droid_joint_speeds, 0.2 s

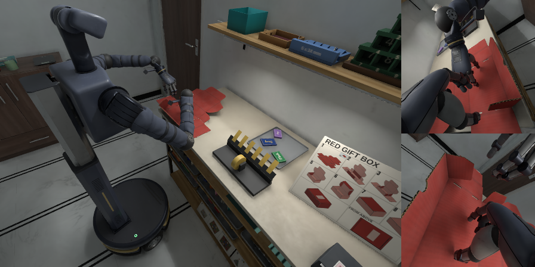R joints 39 16 -47 92 45 -71 -22, 540 7 26, 11 -7 -99, 38 93 -2, 45, tips 15 6 126, 15 88 127, 6 44 72, -10 41 64, -22 39 58. L joints 69 49 -74 96 103 -58 -48, 533 140 126, 7 -6 -100, -10 99 -7, 51, tips 15 -14 125, 24 -80 126, 7 -80 126, -10 -40 66, -21 -39 60. Torso joints 710. Base. Camera -146 -823 807, 53 52 -67, 71 -70 2

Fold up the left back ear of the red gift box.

[-0.19, 0.48, 0.45, 0.75, 0.34, -0.15, 0.32, 1.00, 0.006, 0.104, -0.025, 0.011, -0.106, -0.025, 0.000, 0.000, -0.005, 0.000, 0.000, -0.005, 0.002, 0.000, -0.005, 0.02, -0.12, -0.04, -0.05, -0.09, 0.01, 0.06, 0.08, 0.000, 0.054, 0.000, 0.000, -0.053, -0.001, 0.000, -0.054, 0.001, 0.000, 0.000, 0.000, 0.000, 0.000, 0.000, 0.001, 0.000, 0.000, 0.00]
